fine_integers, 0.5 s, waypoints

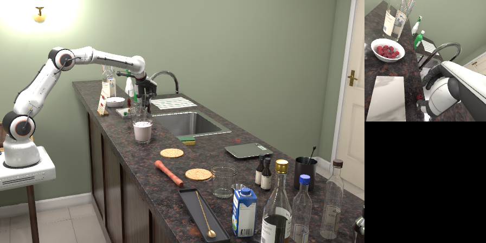R 759 229 45, 2 1 -100, 66 75 2, 43, tips 21 34 177, 34 99 178, 9 99 178, -14 57 94, -30 56 85. Base. Camera -122 -1878 647, 45 84 -29, 88 -47 1
75859,22888,4451,11073,29245,333,4339,2111,3411,17670,3364,9887,17787,921,9872,17752,-1372,5711,9402,-3029,5556,8483,0,0,0

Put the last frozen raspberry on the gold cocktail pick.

75870,22344,3261,11232,29279,274,4318,2111,3394,17670,3362,9895,17785,917,9806,17770,-1374,5713,9402,-2981,5490,8440,-1,-4,0
